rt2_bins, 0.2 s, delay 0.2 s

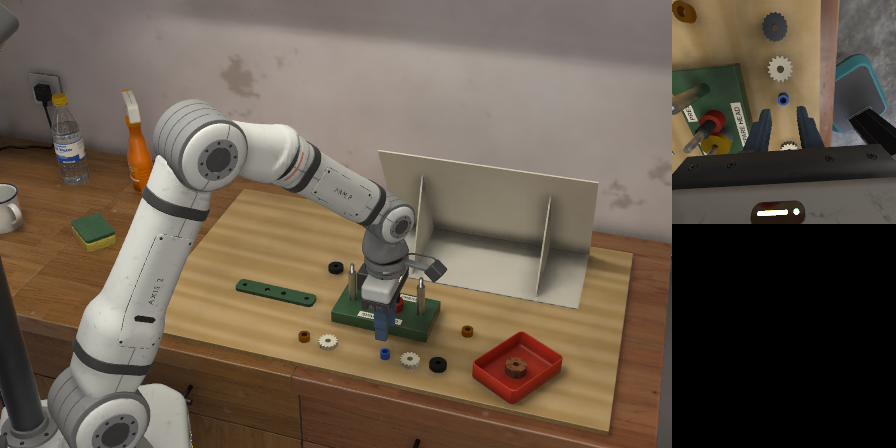R 516 198 81, 0 1 -100, -53 -85 0, 30. Base. Camera 230 -961 1077, 15 82 -55, 98 -19 -2

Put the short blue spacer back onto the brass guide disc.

0 128 128 126 128 128 128 186 128 128 128
